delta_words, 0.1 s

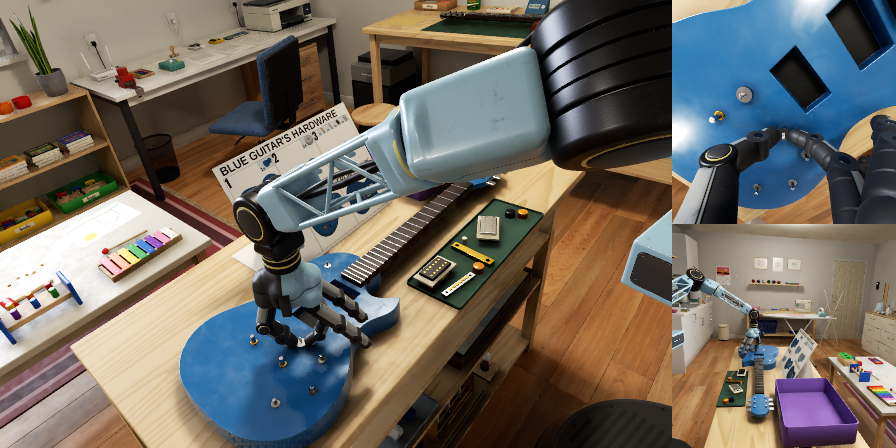R -140 632 555, -1 100 0, 100 1 5, 11, tips 0 -18 175, 30 114 165, 0 16 177, -30 115 165. Camera 698, -7 57 82, 99 12 0

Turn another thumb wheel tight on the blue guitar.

R left 1 down 6 cw 11 close 11t500503500i500500499m500494499r500502498
